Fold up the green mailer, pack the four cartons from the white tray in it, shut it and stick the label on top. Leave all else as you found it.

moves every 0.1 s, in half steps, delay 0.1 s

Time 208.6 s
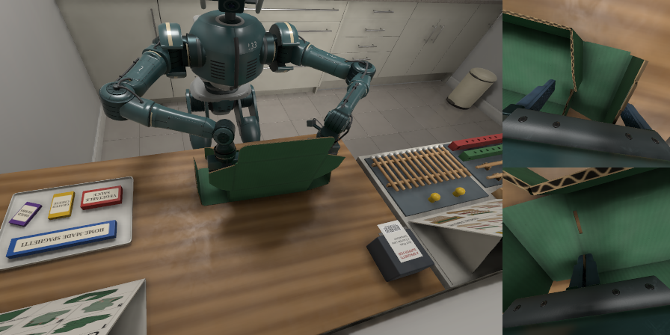C551 R496680369505597476597501524002e420613391 L570668392485599497596515523109e613613460

R502518499489500497500 L475462491492500530486
R502520499488500495500 L465470490491502533500
R502520499488500495500 L462474489491502533497
L465474490493500533500
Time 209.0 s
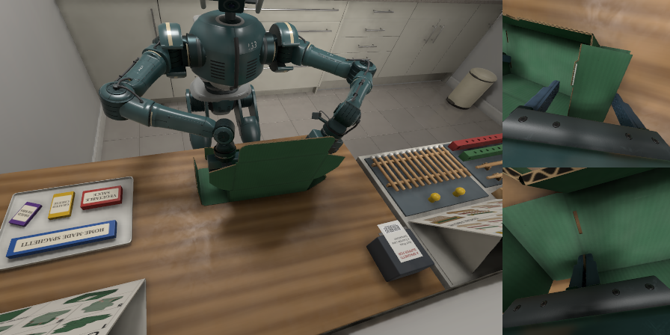C551 R496679368506596473597501524003e419613391 L563661390465593491591536521093e615614463

L469476490492498532500
L477482492493500524500
R502522499495498498500 L485488494495500516496e503498505
L493496495499500510500e501496502
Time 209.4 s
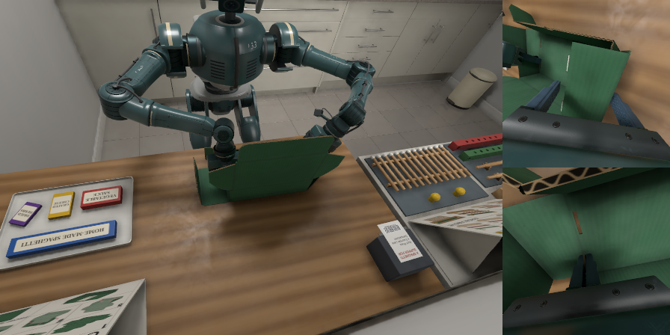C551 R496679368506596471597501524003e419613391 L558657389449585488583552520090e616616465

L496500497498500505491e501500502
L502504499e501504502
L506506499501500502487
L509508500
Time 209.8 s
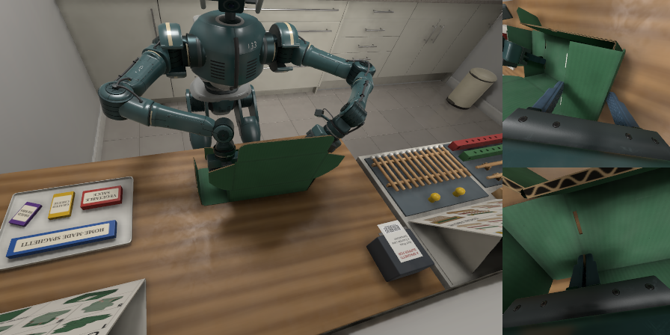C551 R496679368507595471597501525003e419613391 L559657389447584487582554520072e616616465

L507510501501500497489
L503514498504500482500
L496516497508500468497
L494518497511500457500
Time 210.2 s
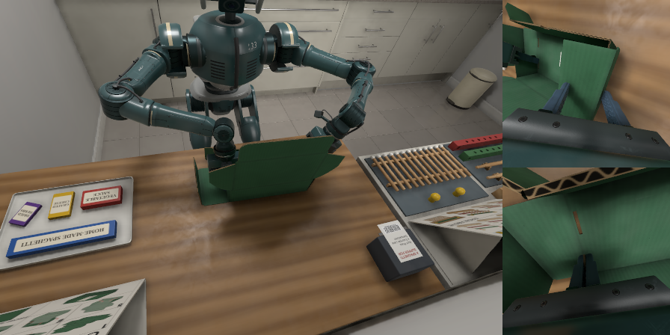C551 R496679368506595471597501525003e419613391 L559659389457590489587544521059e615614463

L496520497513500454497
L498522497511500455500
L501526497509500458496
L503528501496498463500
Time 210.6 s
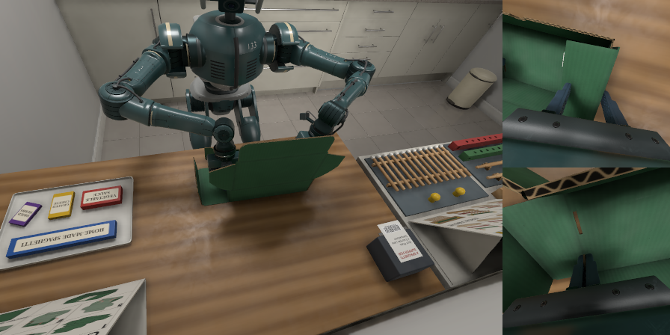C551 R496679368506595471597501525003e419613391 L559663389489599496597512523052e608610452

L504530500482498471494
L507528501473498481500
L509528500470500487492
L510524501470500492500e522506531
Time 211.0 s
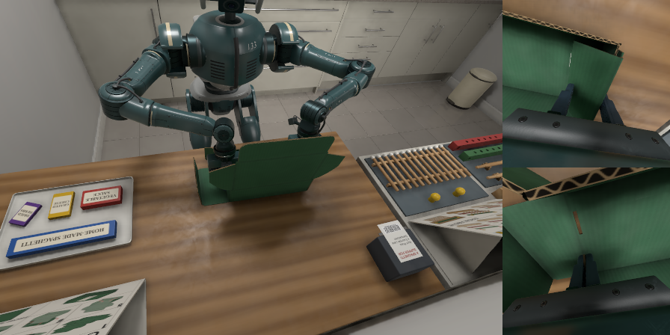C551 R496679368506595471597501525002e419613391 L560669389505598479597500523038e610610454

L510520501474500494490e517502527
L510516501478500494500e515508523
L514516501483500494488e515512523
L515518503489500497500
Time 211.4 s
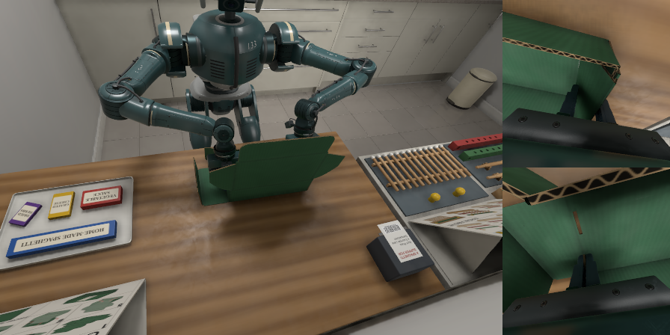C551 R496679368507595470597501525002e419613391 L561671390509592461597500523024e613611460

L515516503495500498490
L514512501499500498490
L512510500503500498493
hold
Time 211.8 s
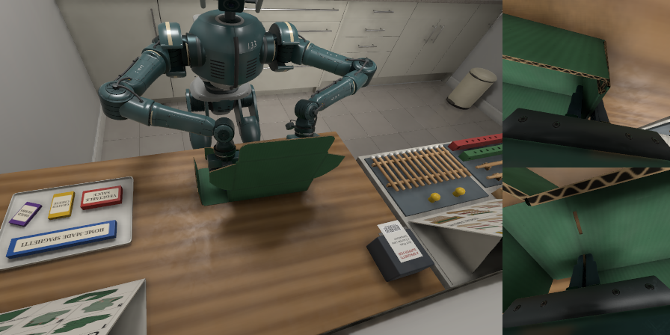C551 R496679369507595470597501525002e419613391 L563672390509590458597501523013e614612462

hold
L507508501502498499500
L507506501502498499497
hold
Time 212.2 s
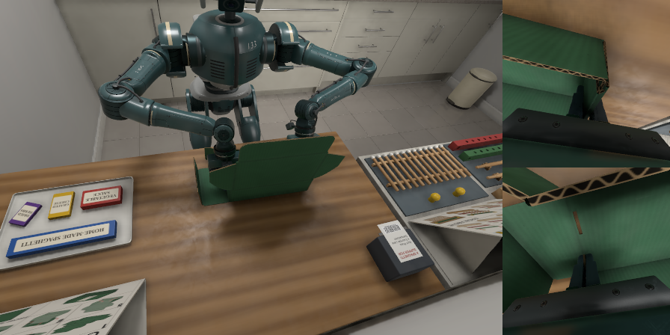C551 R496679369507595470597501525002e419613391 L563672390509590458597501523011e614612462

L506506499
hold
hold
L503522498
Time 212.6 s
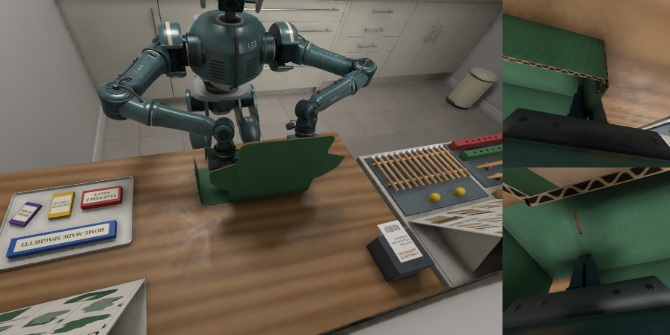C551 R496679369507595470597501525002e419613391 L563672390509590458597501523010e614612462

L501536497
L499546498
L500544500
L500546500
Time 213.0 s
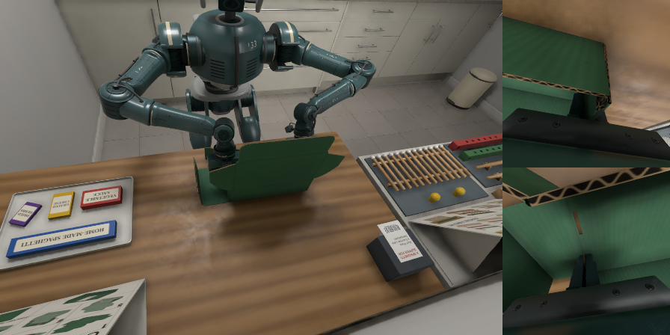C551 R496679369507595470597501525002e419613391 L563676390511590457597500524010e614614461

L500548500
L500546500
hold
hold
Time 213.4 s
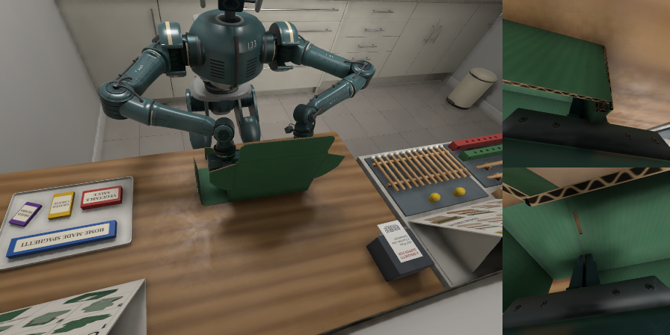C551 R496679369507595470597501525002e419613391 L563677390510591459597500524010e614614461

R500506500497500499517 L501530497
R500486500497500499540 L501520497
R498450508499500498540 L500516496
R498414513499502498540 L500516496
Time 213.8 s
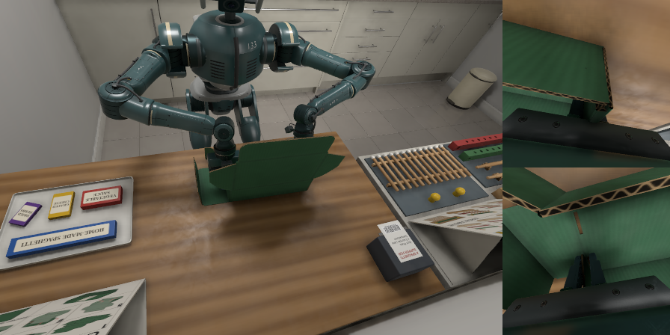C551 R496675369507595470597501525023e418611391 L563677390510591461597500524010e614614461

R495406519502514499533
R494414522505530497500e500452504
R487436535510548494500e500460504
R482458549514562492500
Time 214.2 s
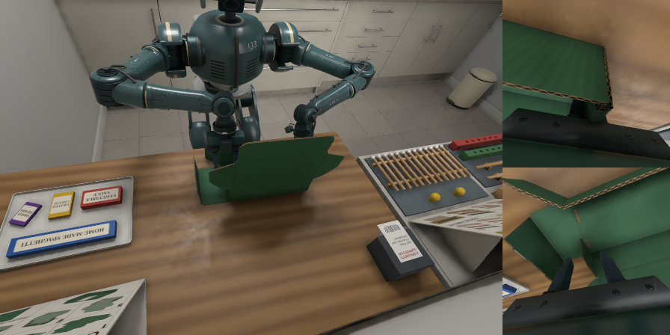C551 R494657375503596472600498504056e417601392 L563677390510591460597500524010e614614461

R477482561516568491500
R474498567516570491500
R471506571516572491500
R471506571517572493500
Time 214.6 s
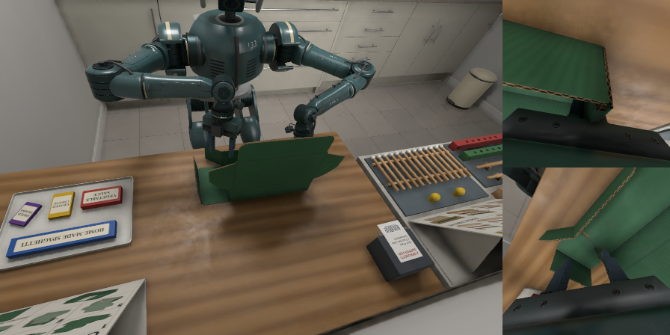C551 R489654389498598482588493454056e415600393 L563677390510591460597500524010e614614461

R473506570517572493500
R473506570516570491500e477496508
R470508569516570491500
R474510567514568492500
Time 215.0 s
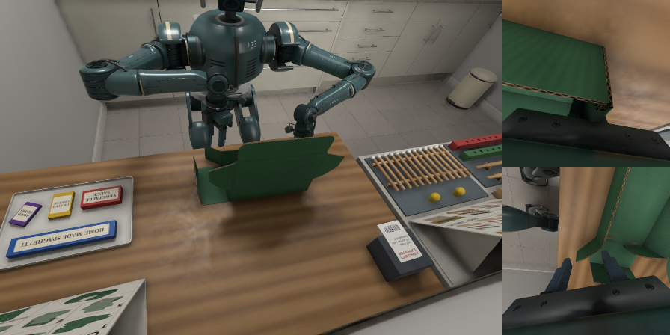C551 R482655405497600493553496415056e410600394 L563677390510591460597500524010e614614461

R477530561513556495500
R481556547510540497500
R490580526506522499500
R498588508
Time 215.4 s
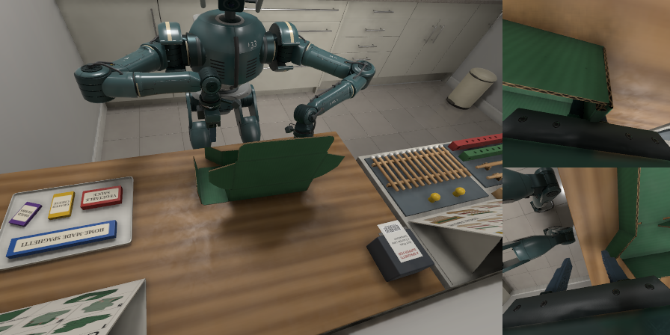C551 R478666415499600500524500403056e407606395 L563677390510591460597500523010e614614461

R500560500
hold
R502502499499500498500
hold
